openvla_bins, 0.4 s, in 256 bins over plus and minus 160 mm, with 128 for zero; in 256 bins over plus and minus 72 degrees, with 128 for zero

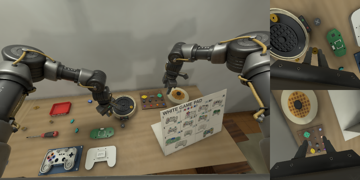R 224 -2 718, 2 65 76, 7 75 -65, 50. L -165 155 671, 2 66 75, -62 60 -51, 19. Base. Camera 702, -2 -65 -76

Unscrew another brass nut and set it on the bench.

128 128 128 128 128 128 116 123 159 146 129 164 169 0 128 128 128
